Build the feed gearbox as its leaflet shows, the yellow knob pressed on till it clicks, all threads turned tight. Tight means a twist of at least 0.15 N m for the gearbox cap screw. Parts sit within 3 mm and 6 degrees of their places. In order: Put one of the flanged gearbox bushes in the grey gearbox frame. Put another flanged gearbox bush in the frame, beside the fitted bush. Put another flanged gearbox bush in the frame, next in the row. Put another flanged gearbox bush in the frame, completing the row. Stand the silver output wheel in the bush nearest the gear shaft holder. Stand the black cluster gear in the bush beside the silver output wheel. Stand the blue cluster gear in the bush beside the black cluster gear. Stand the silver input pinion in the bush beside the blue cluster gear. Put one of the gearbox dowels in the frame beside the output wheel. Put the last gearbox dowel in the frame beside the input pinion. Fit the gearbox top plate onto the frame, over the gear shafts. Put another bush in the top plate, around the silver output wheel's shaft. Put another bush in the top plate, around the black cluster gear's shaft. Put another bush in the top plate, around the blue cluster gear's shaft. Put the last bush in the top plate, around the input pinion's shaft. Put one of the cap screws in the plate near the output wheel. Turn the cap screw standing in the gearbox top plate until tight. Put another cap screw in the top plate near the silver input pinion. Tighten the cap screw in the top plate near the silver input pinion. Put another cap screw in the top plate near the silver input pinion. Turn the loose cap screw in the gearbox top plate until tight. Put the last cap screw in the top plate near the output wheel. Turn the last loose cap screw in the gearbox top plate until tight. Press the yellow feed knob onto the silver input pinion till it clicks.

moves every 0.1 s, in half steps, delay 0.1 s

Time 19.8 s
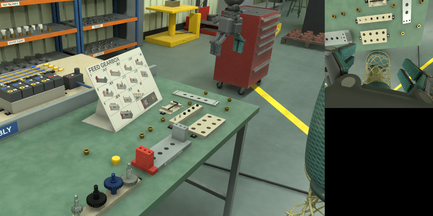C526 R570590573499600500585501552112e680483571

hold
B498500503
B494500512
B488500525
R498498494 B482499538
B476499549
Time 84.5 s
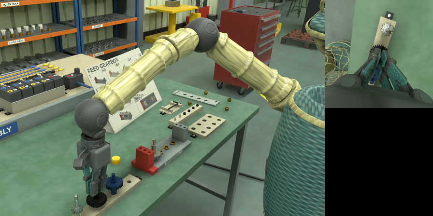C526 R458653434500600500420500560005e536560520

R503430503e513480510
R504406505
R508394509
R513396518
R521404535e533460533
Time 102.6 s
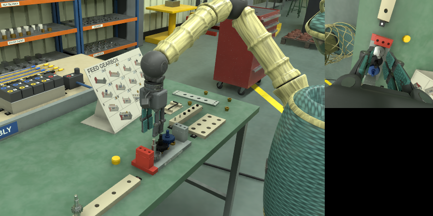C526 R494637489500600500419501559034e568542576

R439502408e435508419
R438502411e439512418
R438502411e442516418
R438500411e445520416
R438500411e448524416
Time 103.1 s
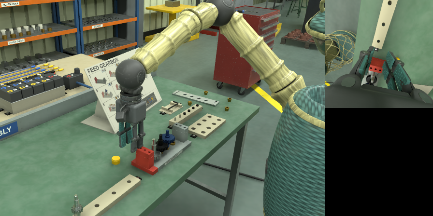C526 R477637464501600500419501559034e552546552

R438502411e449528415
R437502409e452530412
R438502411e456534409
R438502411e459538407
R438502411e462542404
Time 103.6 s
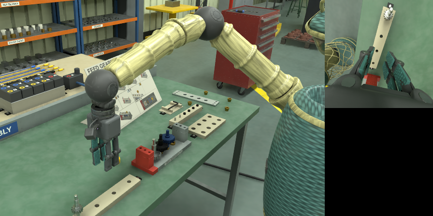C526 R463637442501600500419501559034e542553532

R438504414e464548405
R442508418e469552406
R455514436
R471520459
R486520483
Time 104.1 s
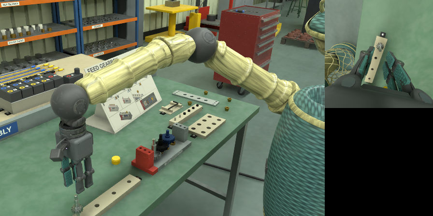C526 R449639421501600500419501559034e533566507

R495516497
R500510500
hold
hold
hold
hold
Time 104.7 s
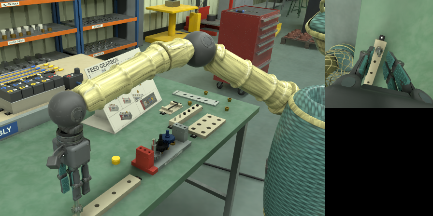C526 R448642419500600500419500559034e532568504

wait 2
R500516500
R500534500
R500546500
R500546500e488520505
R500534500
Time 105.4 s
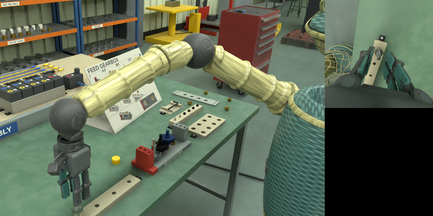C526 R448649419500600500419500559034e530572505

R498520501
R500508500
hold
hold
R500498500500500500466
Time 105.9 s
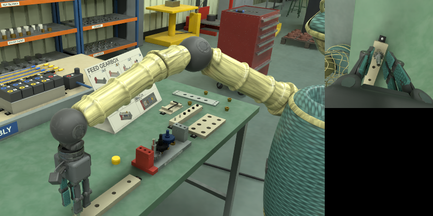C526 R448654420500600500419500559034e529573505

hold
hold
hold
hold
hold
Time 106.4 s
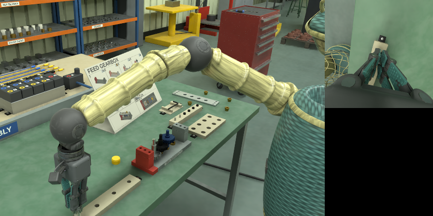C526 R448653420500600500419500559005e530573505

R502480499
R502456499
R501426502
R504406505e517470502
R506394508e519466505
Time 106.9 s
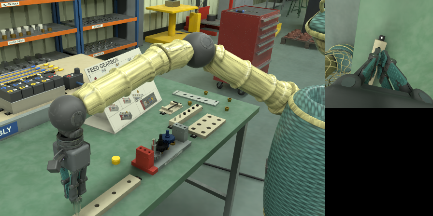C526 R448639420500600500419500559005e532568505

R507392512e522462505
R514394520
R521400532
R534416550
R545438564e535448573
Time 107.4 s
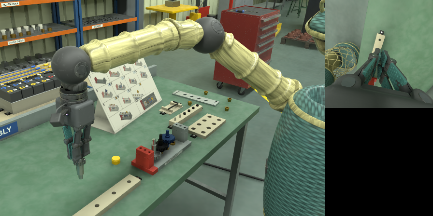C526 R453612427499600500419500559005e540554511

R554464577e536452593
R559488586e541456602
R563498591e543462602
R563498591e547466599
R562500589e548472595
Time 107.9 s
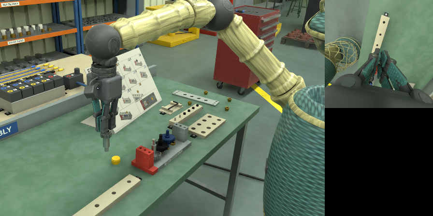C526 R469608450499600499419500559005e552542538

R562500589e551476593
R562500589e553480591
R562498589e556484589
R563500591e558488587
R563500591e560492588
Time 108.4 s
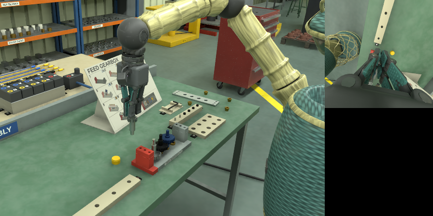C526 R483608472499600499419500559005e563538558

R562500589e562496584
R562500589e565500581
R562500589e567504580
R562500589e570508580
R562500589e571512579
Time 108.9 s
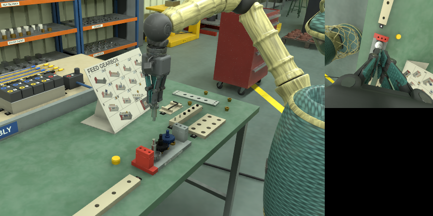C526 R500608497499600499419500559005e581537582

R560504588e571516576
R556524583e565522571
R552548574e552530566
R539574556e532534554
R526592538e511534541
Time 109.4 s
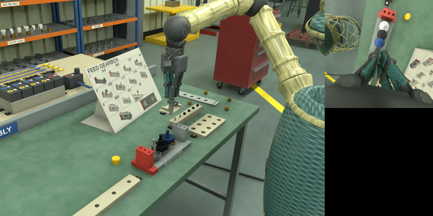C526 R515615519499600499419500559005e598542602

R515602521e492532528
R509602514e483530520
R505588506e479526512
R501570502e480520507
R502544499e485512504
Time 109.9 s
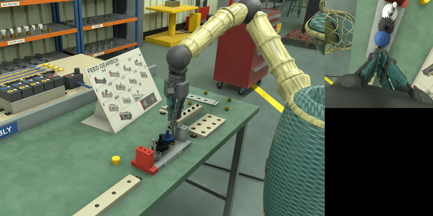C526 R518643524500600499419500559005e595552610

R502520499
R500504500
R500500500
hold
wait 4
R500500497
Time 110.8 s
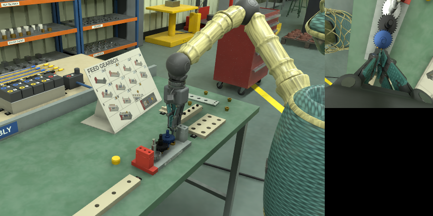C526 R518646524500600499419500559005e594553610

R500504497
R499506498
R499506498
R499508498
R500508500
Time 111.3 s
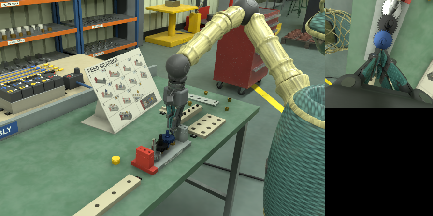C526 R518648524500600499419500559005e593553610

R502508499
R502508499
R499506498
R499506498
R500506500
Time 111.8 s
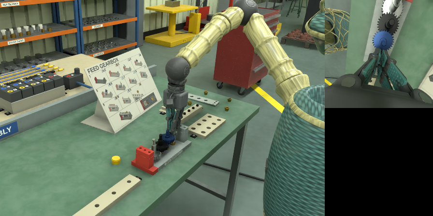C526 R517650524500600499419500559005e592553610

R502504499
hold
R500500500
R500500500
hold
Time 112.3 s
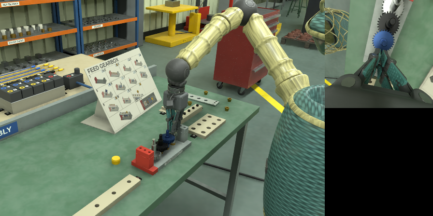C526 R518651524500600500419500559005e592554610

hold
R499500498500500500516
hold
hold
hold
hold
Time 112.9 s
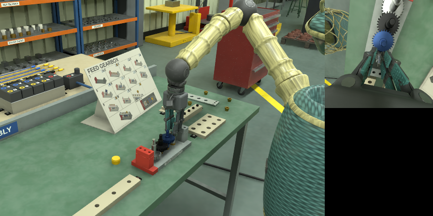C526 R517652524500600499419500559022e592554610

hold
R502482499
R500464500e515494503
R500446503e521492503
R502440512500502500500e528488505
R502446537500506500500e542496519
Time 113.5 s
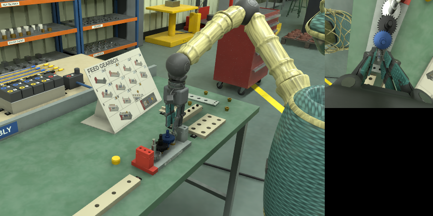C526 R518643524500600499419500559022e596552610

R506460563500506500504e551510533
R507480586500506500500e557524543
R507490596500508500500e560530546
R507498599502508499500e557534543
R507504599502508499500e553536542
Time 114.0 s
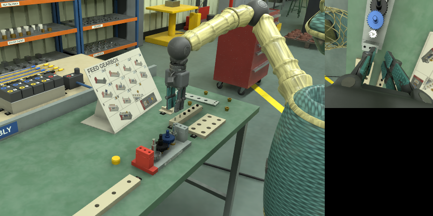C526 R519635545500600499424501564026e612558622

R506520591502508499500e546540540
R507540583503508500500e538542536
R504564564503508500500e522542529
R502580543501508502500e508536522
R500576521501506502500e496526514
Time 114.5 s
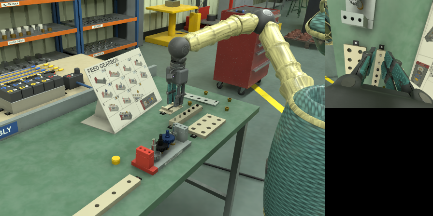C526 R520644566500600499428501569026e620568630

R501560507502504499500e489518509
R501538502502504499500
R499518498
R500506497
hold
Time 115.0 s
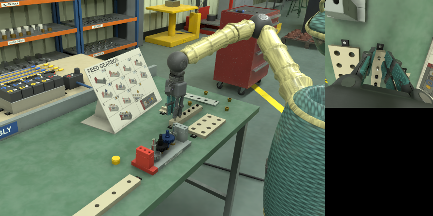C526 R520658569500600500431500572026e618572633

hold
hold
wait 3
R497510503
R494520505
R494528505
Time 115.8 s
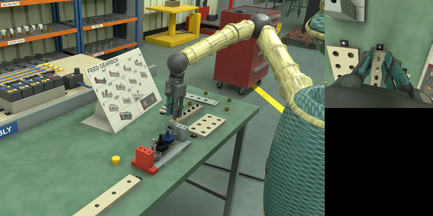C526 R520660569500600500431500572026e618572633

R497528503
R500520500
R500510500
hold
hold
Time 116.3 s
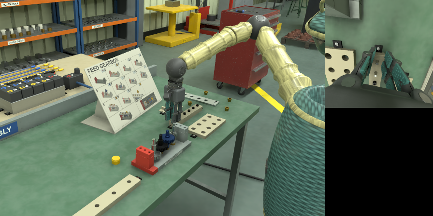C526 R519665570500600500431500572026e616574633

R500500497500500500474
hold
hold
hold
hold
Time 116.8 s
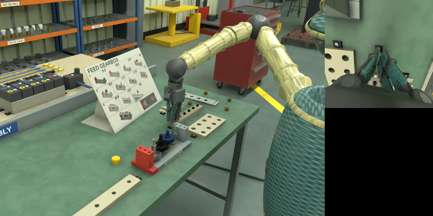C526 R519665570500600500431500572007e616574633

hold
R500480500e507500502
R500456500e513494500
R500428497e516482494
R497410490e515470487
R491402474e502458477
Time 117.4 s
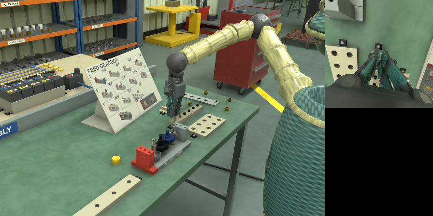C526 R519654570500600500431500572007e619570632

R485410458e484452469
R475432435e461448460
R468458415e443450451
R462480401e429456447
R462494399e425462445
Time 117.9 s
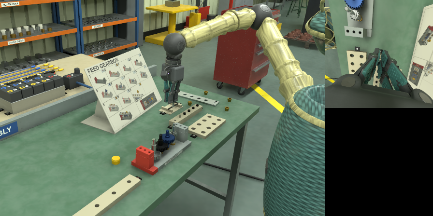C526 R514636556500600500431500572007e612559623

R462500399e426466442
R461502400e427472441
R461502400e427474438
R462502399e428476435
R462500399e431480433
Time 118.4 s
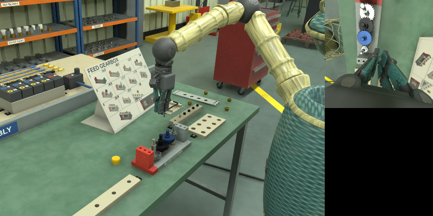C526 R504635528500600500431500572007e591550606

R462500399e432484432
R461502400e434486427
R461502400e436490426
R462508401e438496426
R466516409e442500431
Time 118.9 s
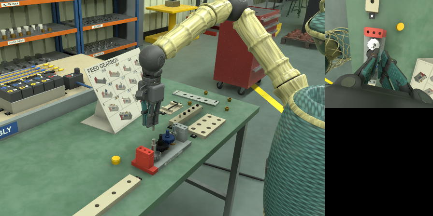C526 R494635500500600500431500572007e573545585

R475528435e455506452
R486536465
R494530487
R499520498
R500508500
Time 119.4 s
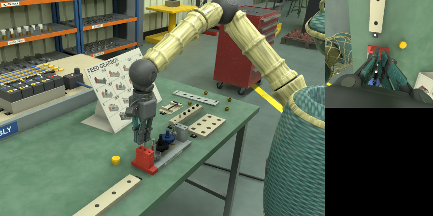C526 R489642485500600500431500572007e562546573

R500502500
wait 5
R500502500
R500506500
R500508500
R502510499
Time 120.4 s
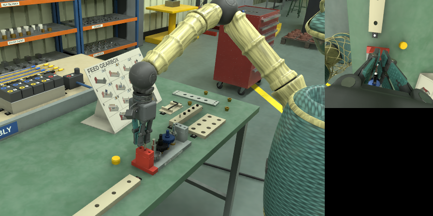C526 R489644485500600500431500572007e561547572

R502510499
R499510498
R500512500
R500514500
R500514500
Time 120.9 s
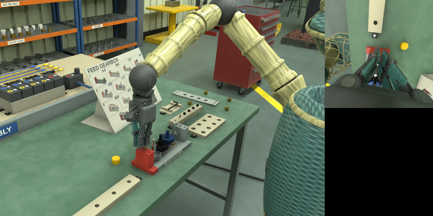C526 R489646485500600500431500572007e561547572

R500516500
R500518500e494510505
R500518500
R500518500
R500516500
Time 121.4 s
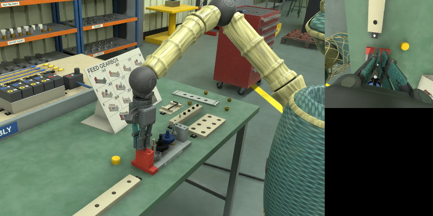C526 R489648485500600500431500573007e560548572

R500516500
R500516500
R500516500
R500516500
R500518500
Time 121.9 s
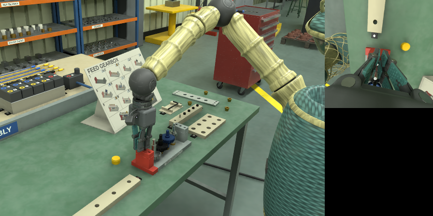C526 R489649485500600500431500573007e559548572

R500520500
hold
R500500500
hold
hold
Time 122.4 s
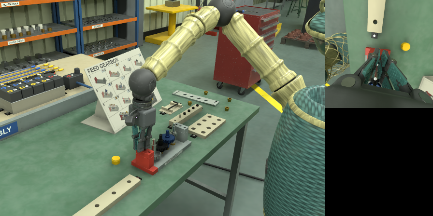C526 R489649485500600500431500573007e560548572

hold
hold
hold
R500502500500500500510
hold
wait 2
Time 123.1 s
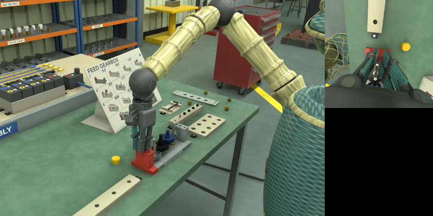C526 R488649485500600500431500573017e560548572

hold
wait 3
R502482499
R503464503
R508446519500502500500e529484520
R516440538500504500509e542484535
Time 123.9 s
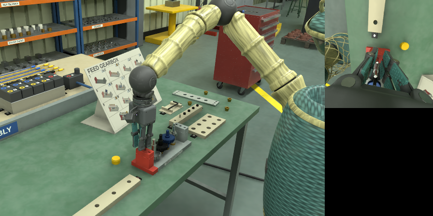C526 R489644486500600500431500573017e563546574

R527450566500504500500e555486553
R537472584500504500500e564494567
R539488593500504500500e566502573
R540496594500504500500e565508571
R540500594502504499500e566510570
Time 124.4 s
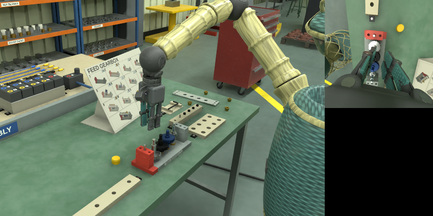C526 R496635504499600499434500575026e576544588

R541500593502504499500e566514567
R540500594502504499500e568518566
R540500594502506499500e571520563
R540500594e573524562
R540500594502504499500e574526558
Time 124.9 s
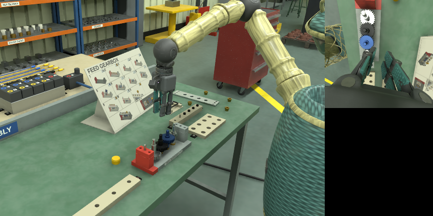C526 R508635533500600499437500578026e599550611

R540500594500504500500e576528556
R540500594502504499500e576532554
R538498596502506499500e575536549
R540504594e574542548
R539518590502504499500e568544544
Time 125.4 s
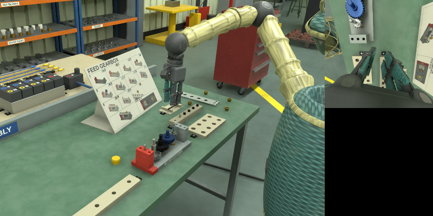C526 R517635556500600499440501580026e616558623

R535538583502504499500e557550541
R524562563503504500500e537550534
R516580544503504500500e517544527
R509580524502504499500e501532517
R502564509e492520509
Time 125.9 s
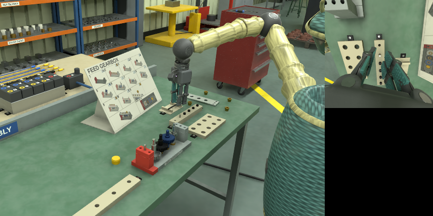C526 R525650577499600499444500583026e629573635

R500540500500502500500
R502520499
R502508499
hold
hold
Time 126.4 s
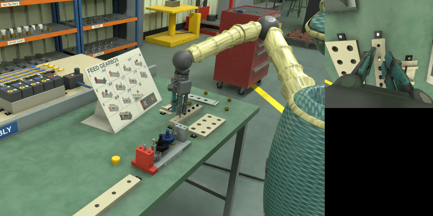C526 R526658577500600499445501583026e628575636

hold
hold
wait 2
R497510503
R492520506
R494526505
